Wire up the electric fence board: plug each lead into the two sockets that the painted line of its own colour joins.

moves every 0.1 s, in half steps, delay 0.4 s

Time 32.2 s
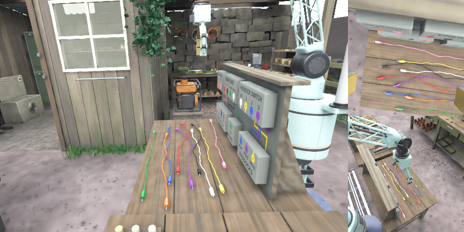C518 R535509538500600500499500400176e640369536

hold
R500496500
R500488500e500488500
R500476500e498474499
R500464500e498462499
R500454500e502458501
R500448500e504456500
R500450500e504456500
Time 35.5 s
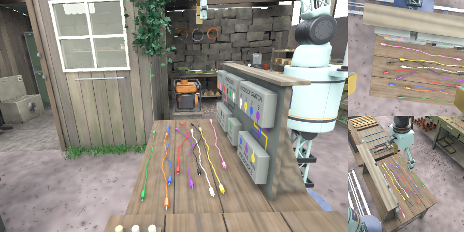C518 R533466535502600500498500400171e634329534

R458554430494506470460
R460560437494508470460
R463568445494508472460
R468574449494508472466
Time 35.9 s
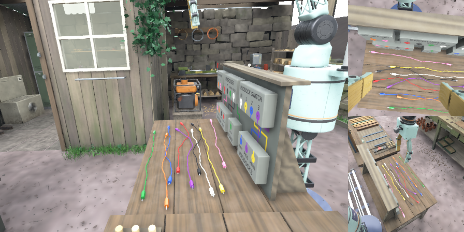C518 R522473517522598500494501400114e606340526

R470578454495506474500
R468586454494506476500
R476580461495506481500
R481570471495504485500
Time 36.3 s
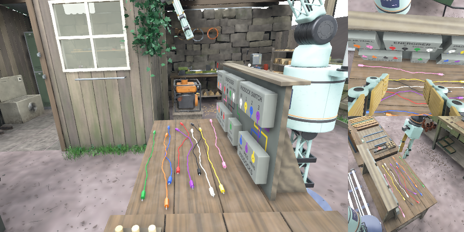C518 R515486504542591496490501401057e580358521

R489546483
R497520492498502499500
hold
hold
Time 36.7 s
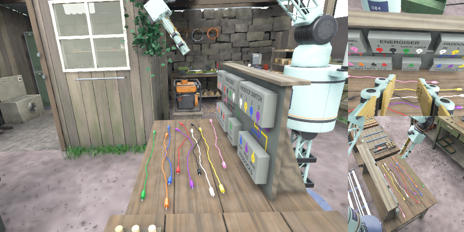C518 R509502495557582493486501401044e561377516

hold
hold
R510520519499496497500
R518542541500490496500
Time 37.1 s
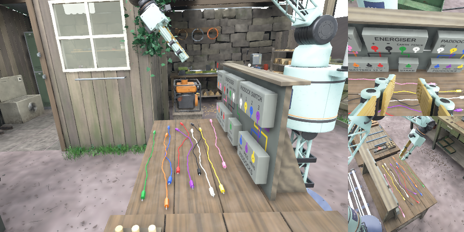C518 R508506494558581492485500401044e560379516

R526564566500484494500
R532574579498478493500
R539588588500472489500
R540594592502466488500
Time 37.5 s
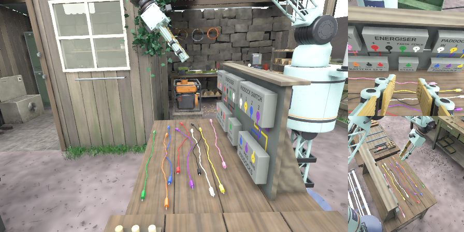C518 R509509496559580492487500401044e559380517

R540596590505462487500
R542596591505458487500
R541600589507456488500
R542600587508454486500
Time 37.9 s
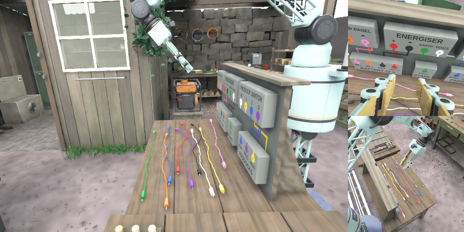C518 R516526513565576501504499400044e552389522

R542600585509454486500
R543602583511454489500
R547602580512454490500
R547602578512454492500
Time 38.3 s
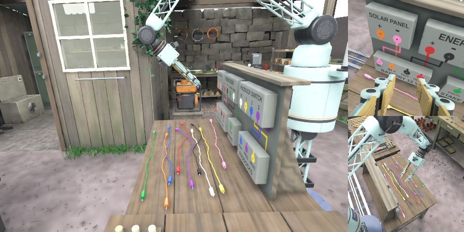C518 R525547532570568522531498405044e543402521

R546606575512458492500
R547604574511462494500
R544604568508466497500
R543596561505472498500
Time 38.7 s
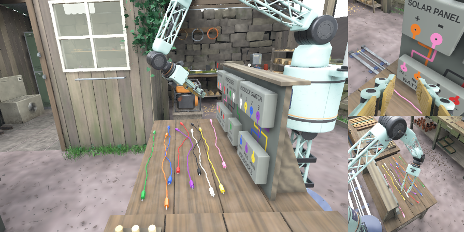C518 R535569550566559547559499419044e536418517

R540586552504480500500
R533576543504488501500
R528560532
R522544526499496504500
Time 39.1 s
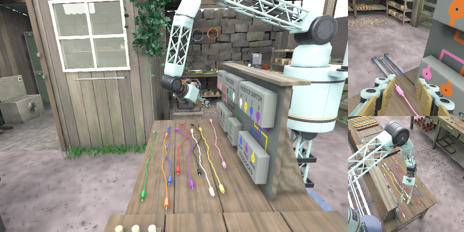C518 R545590565556551565576499435044e529436515

R510524512
R503508503
hold
hold
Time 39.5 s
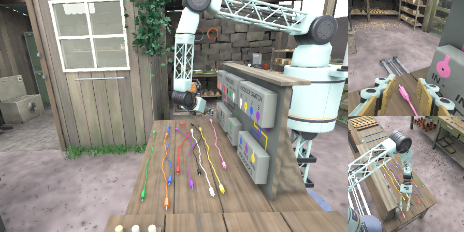C518 R552605574552549570580500440044e526448517

R507516509500502500492
R517532517500506500500
R518538520
R513532516
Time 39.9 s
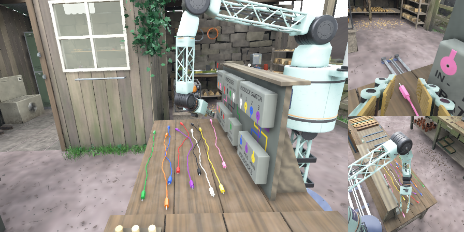C518 R553607575551550570581500441044e525448518

R508528507
R502522505
R501512503
hold
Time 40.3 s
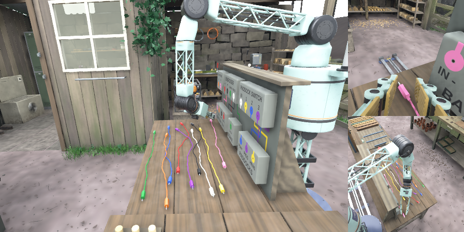C518 R556613578553550569579500439036e524455522

hold
R500500500500500500490
R500500500500500500490
R500502500500500500464
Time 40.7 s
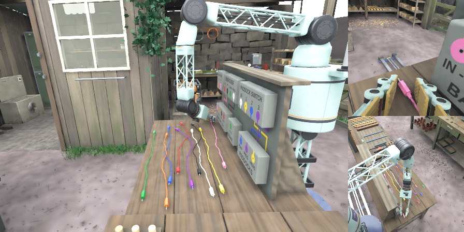C518 R556617579553550569579500439036e523457522

hold
hold
R502500501
hold
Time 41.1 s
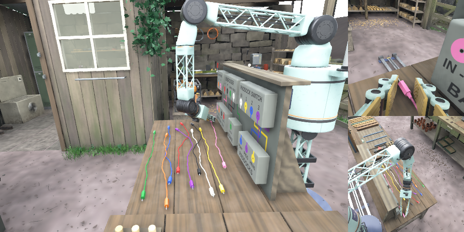C518 R556617579553550569579500439021e523457522

hold
hold
R484478498
R468454499500504500500
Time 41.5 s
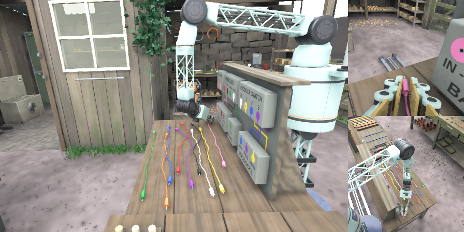C518 R557617579553550569579500439014e523457522

R459442495500520500500
R456444496500538500500
R457450494501552498500
R460456493499558497500
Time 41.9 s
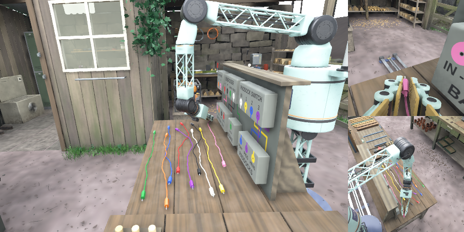C518 R553612579553550569579500439014e524453522

R463462490499558497500
R466466487501560498500
R468468483501560498500
R469468482499558497500
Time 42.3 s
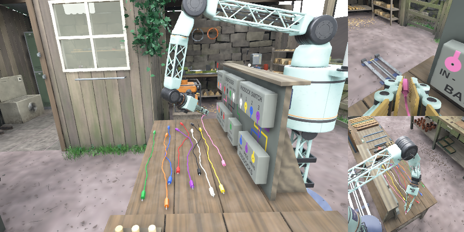C518 R545601577572551548555500417014e525448537

R479468477499554497500
R495468474499548497500
R526474476499536497500
R552484481498524499500
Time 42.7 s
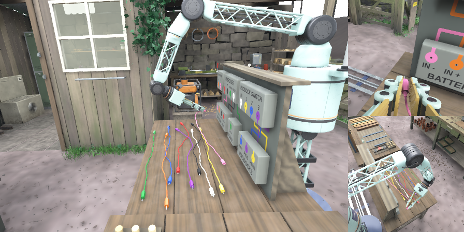C518 R537594574585550515517501401014e525450554

R560492489498512499500
R551498496
R529500498
R511500500
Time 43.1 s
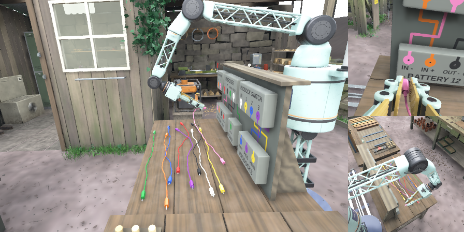C518 R541589569586550493492500400014e528445564

hold
hold
R513502501
R522502500
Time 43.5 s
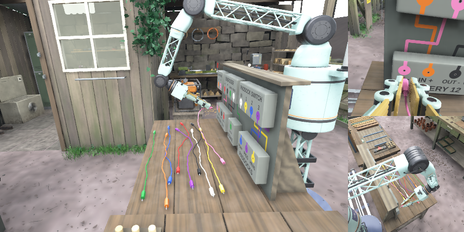C518 R548588569586550491489500401014e529442566

R523500500
R517500500
R515500499
R515500499
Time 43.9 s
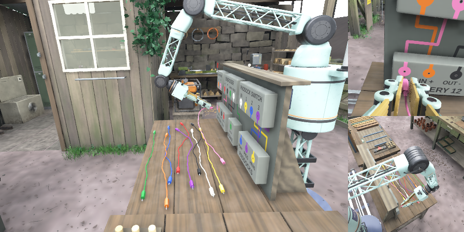C518 R551589569587549491490500401014e529441566

R517500500
R522500500
R526500499
R528500500
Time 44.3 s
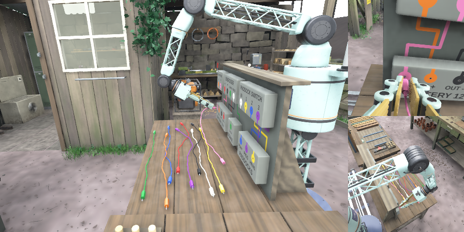C518 R554589569586550491490500401014e530440566

R526500499
R520500499
R509500499500502494500
R501500498
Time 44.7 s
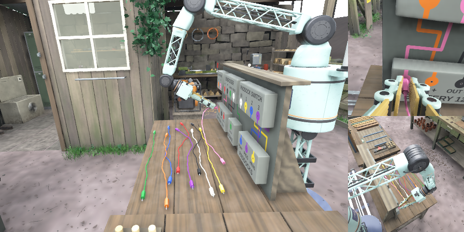C518 R557589569585551491490500401014e531437567

R498500499
hold
hold
R500500500500500500510
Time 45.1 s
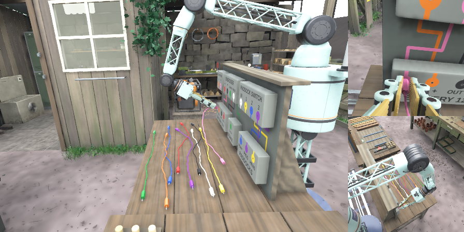C518 R557589569586551491489500401013e531437567

R500500500500500500509
hold
hold
R485492499500500500520
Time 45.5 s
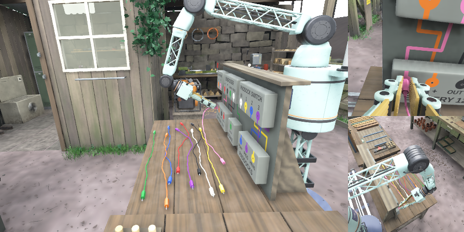C518 R557589569586550491489500401013e530439567

R462478498
R441470497500494500500
R433474496500480500500
R437482491500464500500
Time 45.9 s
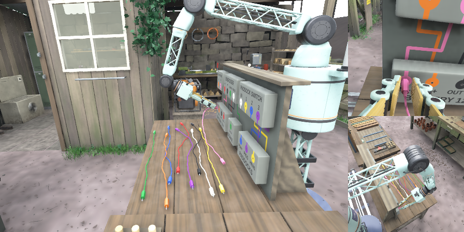C518 R556588569586550491489500401023e530438567

R451492488501448498500
R466498489501440498500
R473504487502436501500
R475506488502436501500
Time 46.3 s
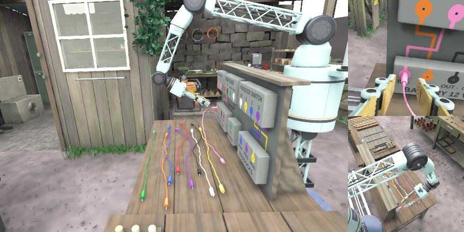C518 R543583568586550502502499400044e529438558

R477508487502436501500
R479512488502436501500
R483512489501436503500
R483514487499438502500
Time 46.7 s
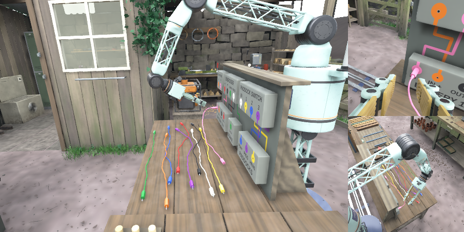C518 R536583565578550537543499410044e527437534

R485516488500438500500
R487516489499436502500
R488520491499436502500
R490522492499438502500
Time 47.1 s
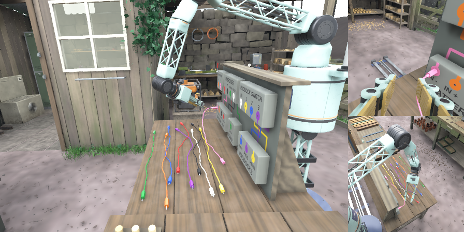C518 R532585563555550567578499437044e530434512

R490526492499438502500
R495528492500440500500
R497530490498442499500
R495540492498452499500
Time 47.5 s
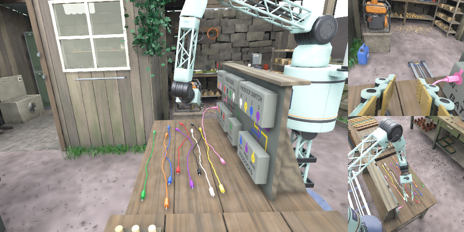C518 R530589561520549585597500477044e534431496

R495548490497466501500
R495556492498482499500
R494556493500492500500
R498542495
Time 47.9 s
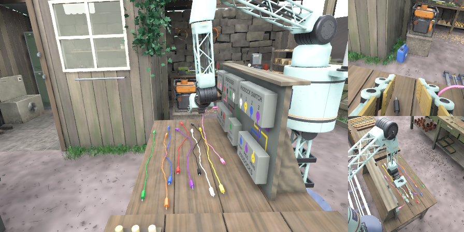C518 R529596560485550586598500518044e536436486

hold
hold
R500498500
hold
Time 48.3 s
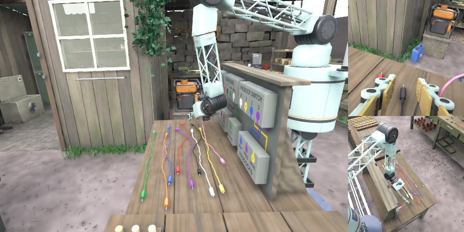C518 R527607558477549584597500526044e533448483

R499508508498502499481
R494522521
R492534527
R493536525
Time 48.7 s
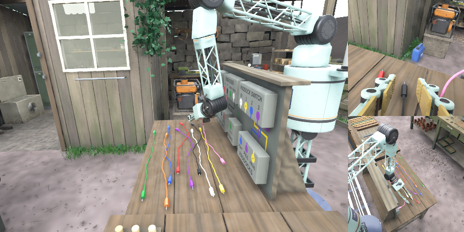C518 R528607558477550584597500526044e533448483

R496532516
R498526510
R498516506
hold
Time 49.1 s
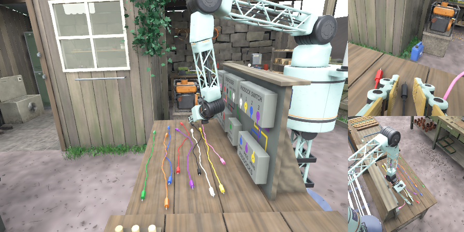C518 R526613563479550584597500525025e530453488

R499502502500500500500
hold
R500500500500500500475
hold
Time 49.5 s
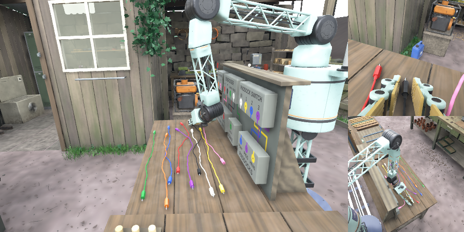C518 R526617564478550584597500525025e529458489

hold
hold
hold
hold
hold
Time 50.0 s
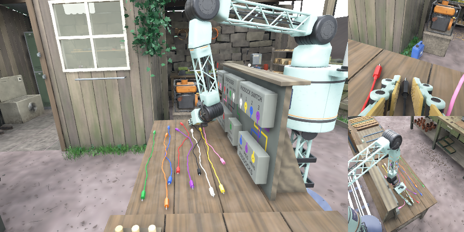C518 R526617564478550584597500525014e529458489

hold
R501474496
R503448493500504500500
R504438484500520500500
R502444479500538500500
R500456472503550499500
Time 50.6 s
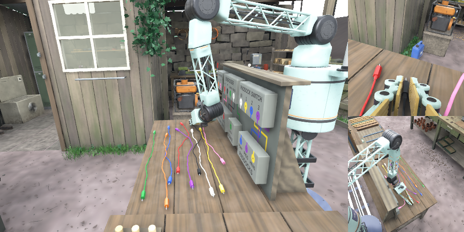C518 R526617564478550584597500525013e530456489

R501462470501554498500
R501472470501556498500
R503476471500558500500
R503480471500558500500
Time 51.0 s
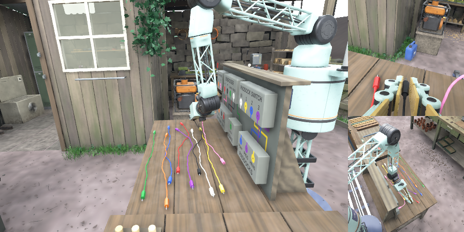C518 R526604561492550586600501509013e533443488

R503482471500556500500
R504484472501556498500
R504486472501558498500
R506488472498560499500
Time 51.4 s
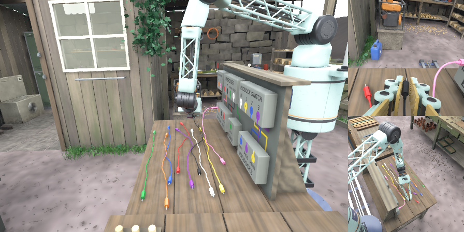C518 R527598554527550582595501469013e532441494

R508488473498558499500
R512488475498558499500
R514488473499560497500
R521490474499560497500
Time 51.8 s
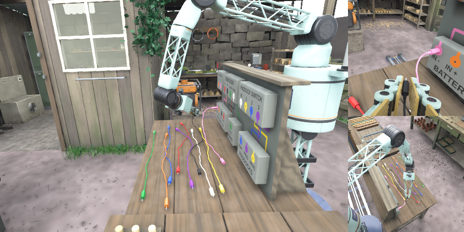C518 R528594548557550565575501434013e528445505

R526490476499560497500
R532490478498556499500
R536490479498552499500
R548492480498540499500
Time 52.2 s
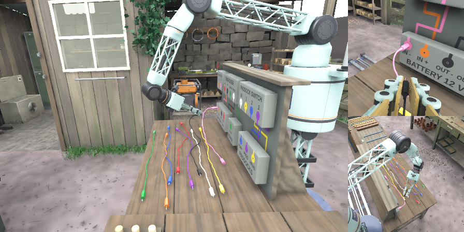C518 R530591543578550537543501410013e525448520

R558494484498526499500
R556498487498512499500
R548500493
R529502496
